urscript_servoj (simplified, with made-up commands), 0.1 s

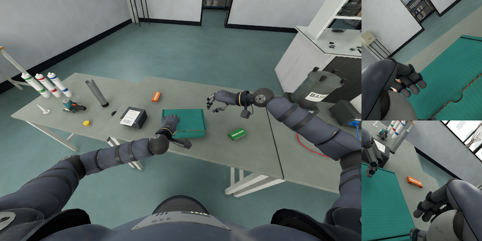R joints 50 57 -55 105 91 -39 -25, 557 -160 197, 21 30 -93, 52 77 37, 16, tips 15 31 124, 21 61 127, 4 63 125, -13 63 121, -28 65 109. L joints 38 31 -73 120 -12 -75 70, 500 27 115, 42 -8 -91, -89 18 -42, 46, tips 15 -16 124, 21 -78 125, 4 -76 125, -13 -78 122, -28 -80 110. Torso joints 737. Base. Head 0 52. Camera 126 -2 641, 62 0 -78, 0 -100 0
right: servoj([0.8773, 0.9930, -0.9648, 1.8255, 1.5888, -0.6865, -0.4352])
right: rq_move(213)
right: set_thumb([0.015, 0.031, 0.124])
right: set_index([0.021, 0.061, 0.127])
right: set_middle([0.004, 0.063, 0.125])
right: set_ring([-0.013, 0.063, 0.121])
right: set_little([-0.028, 0.065, 0.109])
left: servoj([0.6611, 0.5370, -1.2702, 2.1013, -0.2060, -1.3057, 1.2239])
left: rq_move(133)
left: set_thumb([0.015, -0.016, 0.124])
left: set_index([0.021, -0.078, 0.125])
left: set_middle([0.004, -0.076, 0.125])
left: set_ring([-0.013, -0.078, 0.122])
left: set_little([-0.028, -0.080, 0.110])
set_torso([0.737])
set_base([0.000, 0.000, 0.0000])
set_head([0.0002, 0.8991])

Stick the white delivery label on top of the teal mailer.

right: servoj([0.8176, 1.0619, -0.9095, 1.8398, 1.7251, -0.6470, -0.5603])
right: rq_move(201)
right: set_thumb([0.015, 0.030, 0.124])
right: set_index([0.021, 0.064, 0.126])
right: set_middle([0.004, 0.065, 0.125])
right: set_ring([-0.013, 0.065, 0.121])
right: set_little([-0.028, 0.067, 0.109])
left: servoj([0.7499, 0.7096, -1.2145, 2.2053, 0.0052, -1.1710, 1.1359])
left: rq_move(131)
left: set_index([0.021, -0.077, 0.125])
left: set_middle([0.004, -0.077, 0.125])
left: set_little([-0.027, -0.080, 0.109])
set_torso([0.735])
set_base([0.000, 0.000, 0.0003])
set_head([0.0008, 0.8963])
